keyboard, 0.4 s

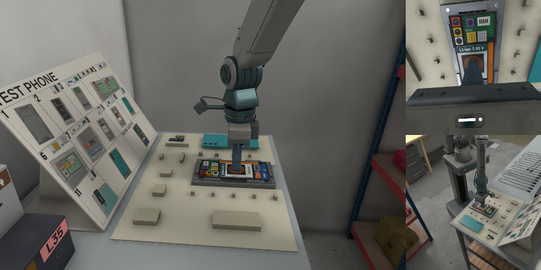R 77 357 567, 0 100 0, 9 0 100, 0. Camera 390, 0 44 90, 100 1 0

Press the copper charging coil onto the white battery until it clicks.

> f6
